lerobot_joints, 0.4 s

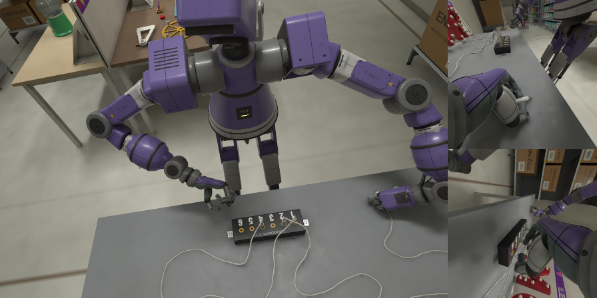R joints 0 68 -41 132 -10 -5 -29, 290 -121 77, 82 21 -53, -25 97 -1, 12, tips 17 28 106, 17 66 108, 7 44 74, -10 40 66. L joints 65 63 -87 53 132 -82 -101, 289 417 -5, -45 -6 -89, -14 99 0, 2, tips 18 -33 105, 19 -57 107, 6 -43 74, -10 -40 65. Torso joints 489. Base. Camera 736 -30 941, -64 -6 -77, 9 98 -15
{"right_j1.pos": -0.2, "right_j2.pos": 68.2, "right_j3.pos": -40.9, "right_j4.pos": 131.6, "right_j5.pos": -9.6, "right_j6.pos": -4.8, "right_j7.pos": -29.1, "right_grip.pos": 12, "right_thumb_x.pos": 17.2, "right_thumb_y.pos": 28.2, "right_thumb_z.pos": 106.5, "right_index_x.pos": 17.3, "right_index_y.pos": 66.5, "right_index_z.pos": 107.7, "right_middle_x.pos": 6.6, "right_middle_y.pos": 43.5, "right_middle_z.pos": 74.5, "right_ring_x.pos": -10.1, "right_ring_y.pos": 40.4, "right_ring_z.pos": 66.2, "left_j1.pos": 64.8, "left_j2.pos": 62.7, "left_j3.pos": -87.1, "left_j4.pos": 52.8, "left_j5.pos": 132.2, "left_j6.pos": -82.0, "left_j7.pos": -101.3, "left_grip.pos": 2, "left_thumb_x.pos": 18.4, "left_thumb_y.pos": -33.4, "left_thumb_z.pos": 105.5, "left_index_x.pos": 18.5, "left_index_y.pos": -57.3, "left_index_z.pos": 106.8, "left_middle_x.pos": 6.5, "left_middle_y.pos": -43.4, "left_middle_z.pos": 73.5, "left_ring_x.pos": -9.9, "left_ring_y.pos": -40.0, "left_ring_z.pos": 65.5, "t1.pos": 489.3, "forward.pos": 0.0, "left.pos": 0.0, "turn_left.pos": 0.0}

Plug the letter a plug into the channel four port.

{"right_j1.pos": -26.3, "right_j2.pos": 80.3, "right_j3.pos": -11.9, "right_j4.pos": 130.1, "right_j5.pos": -3.9, "right_j6.pos": 6.2, "right_j7.pos": -23.3, "right_grip.pos": 13, "right_thumb_x.pos": 17.2, "right_thumb_y.pos": 27.6, "right_thumb_z.pos": 106.7, "right_index_x.pos": 17.5, "right_index_y.pos": 65.6, "right_index_z.pos": 107.7, "right_middle_x.pos": 6.6, "right_middle_y.pos": 43.6, "right_middle_z.pos": 74.7, "right_ring_x.pos": -10.1, "right_ring_y.pos": 40.4, "right_ring_z.pos": 66.3, "left_j1.pos": 65.0, "left_j2.pos": 62.9, "left_j3.pos": -87.1, "left_j4.pos": 53.2, "left_j5.pos": 132.0, "left_j6.pos": -82.1, "left_j7.pos": -101.0, "left_grip.pos": 0, "left_thumb_x.pos": 18.4, "left_thumb_y.pos": -42.5, "left_thumb_z.pos": 101.9, "left_index_x.pos": 19.7, "left_index_y.pos": -49.0, "left_index_z.pos": 103.3, "left_middle_x.pos": 6.5, "left_middle_y.pos": -43.4, "left_middle_z.pos": 68.3, "left_ring_x.pos": -9.9, "left_ring_y.pos": -40.0, "left_ring_z.pos": 61.2, "t1.pos": 489.3, "forward.pos": 0.0, "left.pos": 0.0, "turn_left.pos": 0.0}
